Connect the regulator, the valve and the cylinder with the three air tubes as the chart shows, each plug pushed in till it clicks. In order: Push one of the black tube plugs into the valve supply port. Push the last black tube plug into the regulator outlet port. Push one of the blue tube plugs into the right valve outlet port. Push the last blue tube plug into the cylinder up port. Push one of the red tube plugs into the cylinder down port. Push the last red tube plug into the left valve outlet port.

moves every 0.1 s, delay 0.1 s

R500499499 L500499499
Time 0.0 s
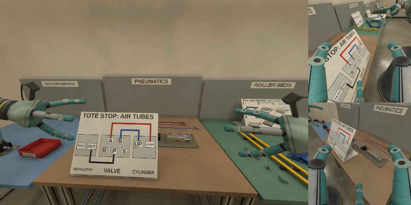C517 R568546323435535568575540552142t500418647i571541647m429541647e644567241 L428542335587535535548460422142t500582647i571459647m429459647e374574268 E484517

Le497495497
Le492490490
Le488484484
R499498498 Le488483483
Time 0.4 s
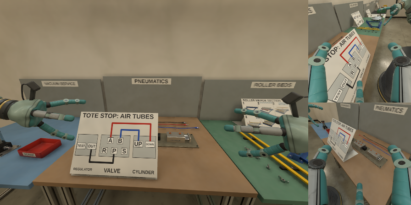C517 R568546323435535568575540552142t500418647i571541647m429541647e644567241 L428542335587535535548460422142t500582647i571459647m429459647e371571265 E484517

Le489481484
Le489481483
Re500499503 Le491479484
Le492477484
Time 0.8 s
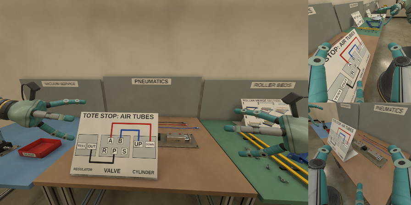C517 R568546323435535568575540552142t500418647i571541647m429541647e644567241 L428542335587535535548460422142t500582647i571459647m429459647e368565259 E484517

Le493475485
Le495479487
Le496479487
Le497480488
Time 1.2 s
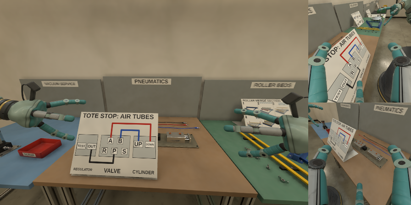C517 R568546323435535568575540552142t500418647i571541647m429541647e644567241 L428542335587535535548460422142t500582647i571459647m429459647e366556254 E484517

Le499478491
Le499478489
Le500481491
hold
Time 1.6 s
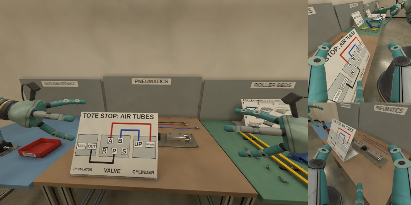C517 R568546323435535568575540552142t500418647i571541647m429541647e644567241 L428542335587535535548460422142t500582647i571459647m429459647e365548250 E484517

hold
hold
hold
R500496499e500496501 L500496498
R500490499e500490500 L500490498e501490501
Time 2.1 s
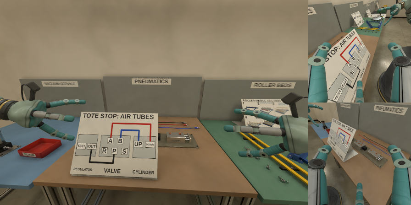C517 R568546323435535568575540552142t500418647i571541647m429541647e644567241 L428542335587535536548460422142t500582647i571459647m429459647e365547249 E484517

R500482498e500482501 L500482498e501483501
R500475498e500478503 L500475499e501478502
R500470499e500474504 L500470499e501475502
R500470499e500473503 L500470499e501473502
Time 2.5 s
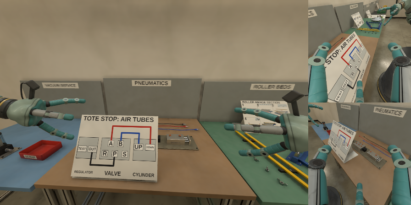C517 R568545323435535568575540552142t500418647i571541647m429541647e644567242 L428541335587535535548460422142t500582647i571459647m429459647e365546249 E484517

R500472499e500473502 L500472499e501474501
R500475499e500476501 L500475498e501477501
R500479499e500479501 L500479498e500480501
R500478499e500478501 L500478499e500479501
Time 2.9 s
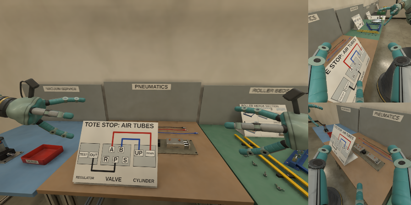C517 R568544323435535568575540552142t500418647i571541647m429541647e644566242 L428540335587535535548460422142t500582647i571459647m429459647e366546249 E484517

R500474498e500476501 L499475499e500476501
R500472498e500473501 L499472499e501474501
R500476498e500476501 L500476498e500477501
R500476499e500476501 L500475498e500477501
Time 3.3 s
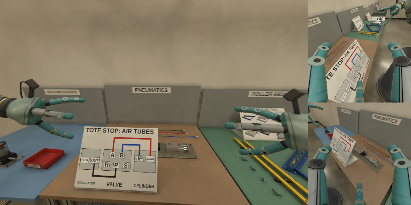C517 R568544323435535568575540552142t500418647i571541647m429541647e644566242 L428540335587535536548460422142t500582647i571459647m429459647e366546249 E484517

R500475499e500475501 L500475498e500475501
R500475499e500474499 L500476499e500475501
R500481498e500478496 L500482499e499479500
Re500486496
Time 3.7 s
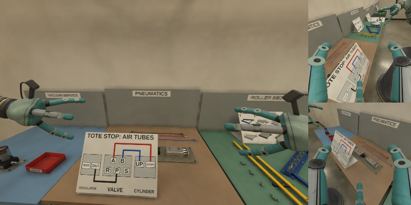C517 R568546323435535568575540552142t500418647i571541647m429541647e644567241 L428542335587535535548460422142t500582647i571459647m429459647e365547249 E484517

hold
hold
L500497499
hold
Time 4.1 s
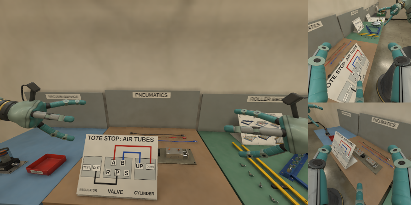C517 R568546323435535568575540552142t500418647i571541647m429541647e644567240 L428542335587535535548460422142t500582647i571459647m429459647e365547249 E484517

R500498499
L500498498
B500500498
B501502493
B502503487
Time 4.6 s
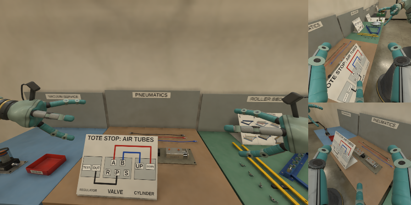C517 R568546323435535568575540552142t500418647i571541647m429541647e644567240 L428542335587535535548460422142t500582647i571459647m429459647e365547250 E484517

B503504482
B504505476
B505507470
B506508464
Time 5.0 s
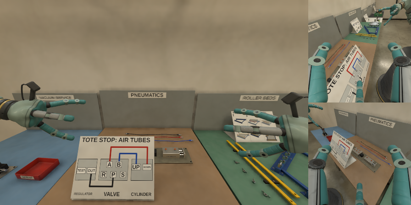C517 R568546323435535568575540552142t500418647i571541647m429541647e643567239 L428542335587535535548460422142t500582647i571459647m429459647e365547251 E484517

B507509459
B508510455
B509511450
B509512445
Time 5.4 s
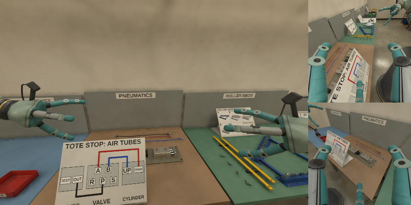C517 R568546323435535568575540552142t500418647i571541647m429541647e643567238 L428542335587535535548460422142t500582647i571459647m429459647e365547253 E484517

B510513440
B511514436
B512515432
B512516429
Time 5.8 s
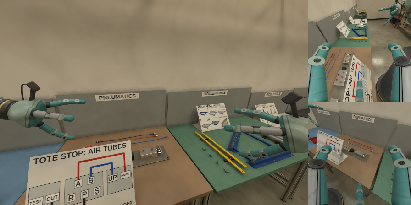C517 R568546323435535568575540552142t500418647i571541647m429541647e643567237 L428542335587535535548460422142t500582647i571459647m429459647e365547253 E484517

B513516426
B514517423
B514517420
B514517418
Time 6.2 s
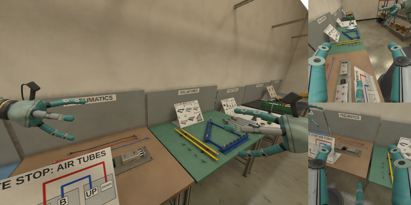C517 R568546323435535568575540552142t500418647i571541647m429541647e643567237 L428542335587535535548460422142t500582647i571459647m429459647e365547254 E484517

B515518416
B515519415
B515519414
B516518413
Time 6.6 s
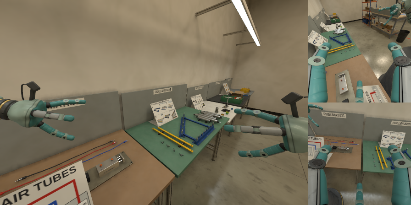C517 R568546323435535568575540552142t500418647i571541647m429541647e643567237 L428542335587535535548460422142t500582647i571459647m429459647e365547254 E484517

B516518413
B515519413
B515519414
B515518415
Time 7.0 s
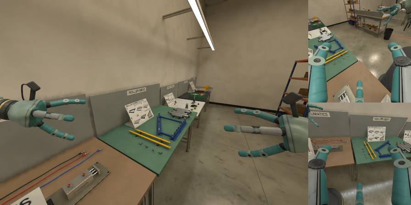C517 R568546323435535568575540552142t500418647i571541647m429541647e643567236 L428542335587535535548460422142t500582647i571459647m429459647e365547254 E484517

B515518416
B514518418
B514517420
B514516423
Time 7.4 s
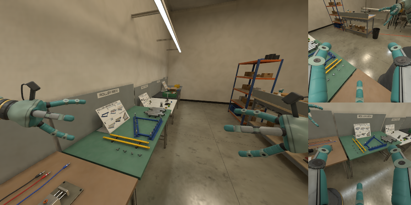C517 R568546323435535568575540552142t500418647i571541647m429541647e643567237 L428542335587535535548460422142t500582647i571459647m429459647e365547254 E484517

B513516426
B512516429
B512515432
B511514436
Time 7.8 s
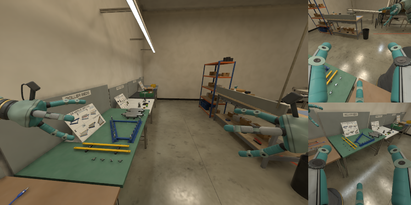C517 R568546323435535568575540552142t500418647i571541647m429541647e643567237 L428542335587535535548460422142t500582647i571459647m429459647e365547253 E484517

B510513440
B510512444
B509511449
B508510454
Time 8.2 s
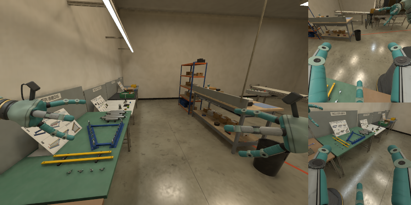C517 R568546323435535568575540552142t500418647i571541647m429541647e644567238 L428542335587535535548460422142t500582647i571459647m429459647e365547252 E484517

B507509459
B506508465
B505507470
B504506475
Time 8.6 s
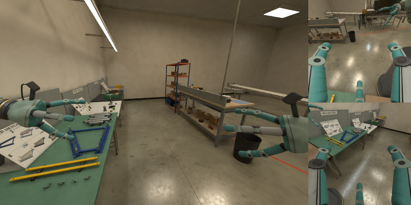C517 R568546323435535568575540552142t500418647i571541647m429541647e644567239 L428542335587535535548460422142t500582647i571459647m429459647e365547251 E484517

B503504481
B502503487
B501501493
hold
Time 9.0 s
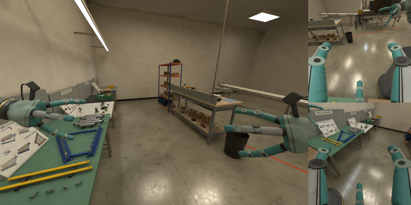C517 R568546323435535568575540552142t500418647i571541647m429541647e644567240 L428542335587535535548460422142t500582647i571459647m429459647e365547249 E484517

hold
hold
hold
hold
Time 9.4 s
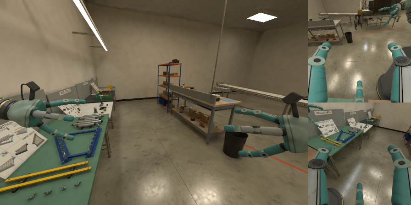C517 R568546323435535568575540552142t500418647i571541647m429541647e644567241 L428542335587535535548460422142t500582647i571459647m429459647e365547249 E484517

E505501
E520507
E546515
E576525
E605534
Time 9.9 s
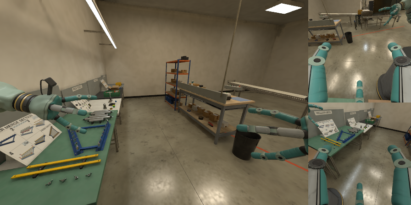C520 R582545312446535577583540539142t500418647i571541647m429541647e644566218 L446541345591535522536460416142t500582647i571459647m429459647e370546270 E493520

E630542
E650548
E663552
E668553
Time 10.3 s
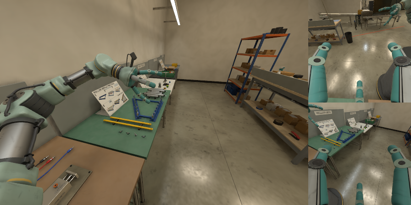C531 R616541252499535594590540486142t500418647i571541647m429541647e614561140 L523536356587535466481460410142t500582647i571459647m429459647e418541338 E528531

E665553
E655550
E638544
E615537
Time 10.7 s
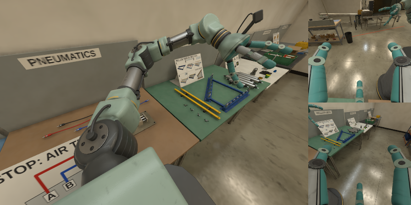C544 R605536176559535573561540432142t500418647i571541647m429541647e533557090 L599532316546535419429460442142t500582647i571459647m429459647e507537367 E567543

E587528
E555518
hold
hold
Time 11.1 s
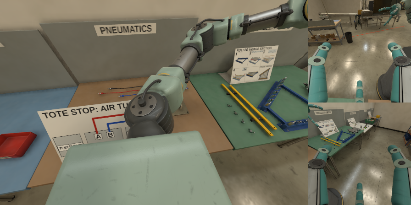C549 R585534148578535552538540417142t500418647i571541647m429541647e490555088 L621530284520535409415460466142t500582647i571459647m429459647e548535361 E584549

hold
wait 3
Lt500498500i497502500m503502500
Lt500497500i494503501m506503501
Lt500480506i483510505m517510505
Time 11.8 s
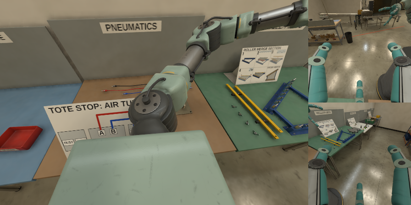C549 R583534147579535551537540416142t500418647i571541647m429541647e488554088 L621530282518535408414460467142t500580647i568461647m432461647e549535360 E585549

Lt500479506i483510505m517510505
Lt500480505i483510504m517510504
Li483510502m517510502
Lt500494500i483510501m517510501
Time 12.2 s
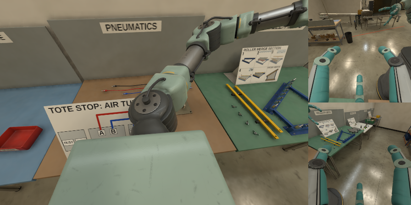C549 R583534147579535551537540416142t500418647i571541647m429541647e488554088 L621530282518535408414460467098t500558653i549472652m451472652e549535360 E585549

Lt500495500i483510500m517510500
Lt500495499i484509499m516509499
Lt500493498i485509498m515509498
Lt500492498i486508498m514508498
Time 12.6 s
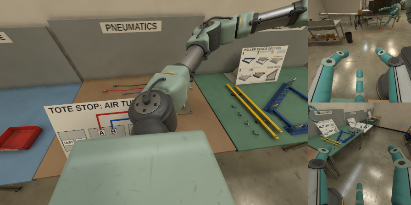C549 R583534147579535551537540416142t500418647i571541647m429541647e488554088 L621530282518535408414460467064t500551652i530483651m470483651e549535360 E585549

Lt500490497i488507498m512507498
Lt500489497i488507498m512507498
Lt500490496i489507497m511507497
Li489506497m511506497
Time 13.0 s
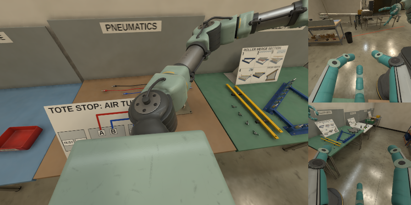C549 R583534147579535551537540416142t500418647i571541647m429541647e488554088 L621530282518535408414460467034t500539648i516491649m484491649e549535360 E585549

L498498500i491505497m509505497
L497498500
Li497502499m503502499
L498498501
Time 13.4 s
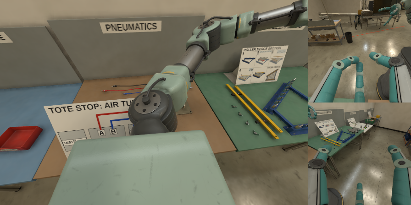C549 R583534147579535551537540416142t500418647i571541647m429541647e488554088 L621530282518535408414460467020t500536646i508496646m492496646e549535360 E585549

hold
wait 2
L495501507497497502500
L491503516494493505500
L485507528489487510500
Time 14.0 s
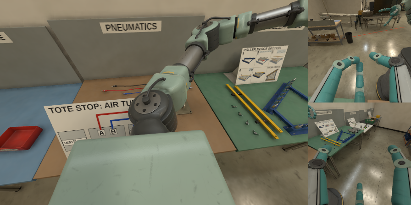C549 R583534147579535551537540416142t500418647i571541647m429541647e488555088 L620530284521533408417457466019t500536646i508496646m492496646e546536363 E585549

L481509536485483514500
L480510539483480516500
L481510537482479517500
L481511536482479517500
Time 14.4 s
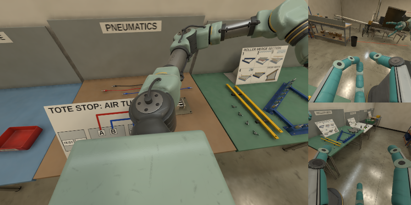C549 R583534147579535551537540416142t500418647i571541647m429541647e488555088 L614533297538520410436435459019t500536646i508496646m492496646e529544371 E585549

L480513537482479517500
L479514540482480517500
L478515542482480517500
L477517544482479516500
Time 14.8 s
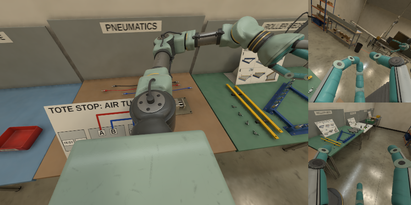C549 R584534147579535551537540416142t500418647i571541647m429541647e489554088 L608538312558510419463415463019t500536646i508496646m492496646e507550376 E585549

L476519545483479517500
L475520547483479517500
Re501500501 L474520548483479517500e445508493
L474522549482479517500
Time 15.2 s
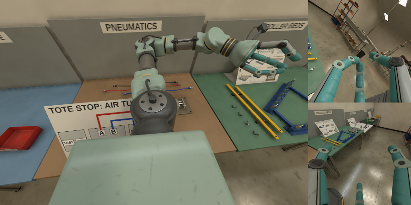C549 R584534147579535551537540416142t500418647i571541647m429541647e489554088 L599546330576508435492403478019t500536646i508496646m492496646e486552375 E585549

L473524550482479516500
L473526551482479517500
L472527551483479517500
L472528552483480517500
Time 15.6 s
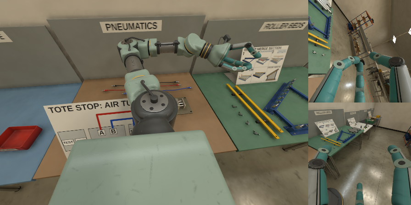C549 R584533147579535551537540416142t500418647i571541647m429541647e489554088 L590555349589513455516401502019t500536646i508496646m492496646e468552370 E585549

L473529552483479516500
L473531552482479517500
L473531552482479517500
L473532551483479517500
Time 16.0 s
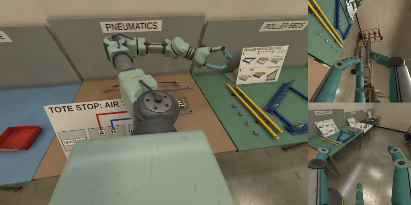C549 R584533147579535551537540416142t500418647i571541647m429541647e489554088 L580567369594524476531410531019t500536646i508496646m492496646e458546365 E585549

L473533551483479517500
L474535550483479517500
L474535549483479517500
L475536547482479517500
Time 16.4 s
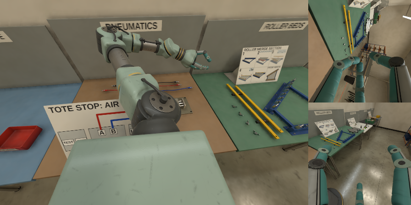C549 R584533147579535551537540416142t500418647i571541647m429541647e489554088 L571581388591541493537428559019t500536646i508496646m492496646e457537363 E585549

L476536546482479517500
L478537544482479518500
L479536543483479518500
L479536541483478518500
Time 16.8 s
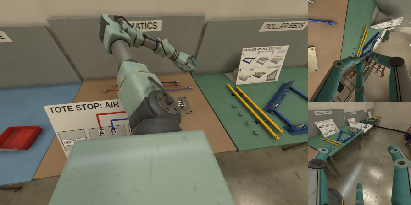C549 R584533147579535551537540416142t500418647i571541647m429541647e489554088 L562595406580560504531452582019t500536646i508496646m492496646e464529365 E585549

L480536538483478517500
L482535536483479517500
L483535534483479517500e540502513
L483535533483479517500
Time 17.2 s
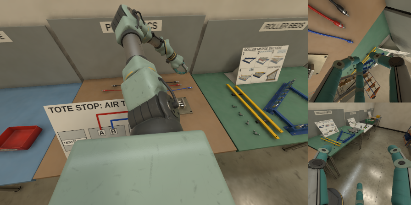C549 R584533147579535551537540416142t500418647i571541647m429541647e489554088 L555610419564577508514478596019t500536646i508496646m492496646e479527369 E585549

L484537531483479517500
L485537528484481516500
L488535523486483514500
L490528516491488510500
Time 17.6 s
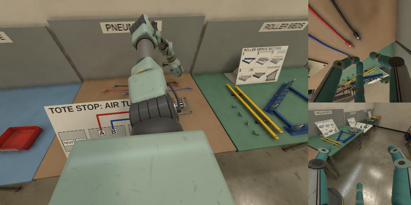C549 R584534147579535551537540416142t500418647i571541647m429541647e489554088 L549624430545589504492500600019t500536646i508496646m492496646e493537374 E585549

L493520509495493505500
L496510504
L498503500500499500500
hold
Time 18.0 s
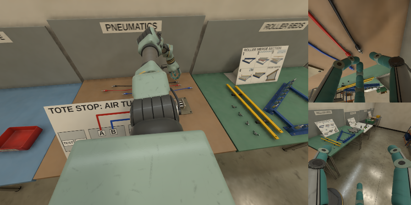C549 R584534147579535551537540416142t500418647i571541647m429541647e489554088 L547630432541591502486504599019t500536646i508496646m492496646e495544375 E585549

hold
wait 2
L499498500
L499500499
L499504498500501500500
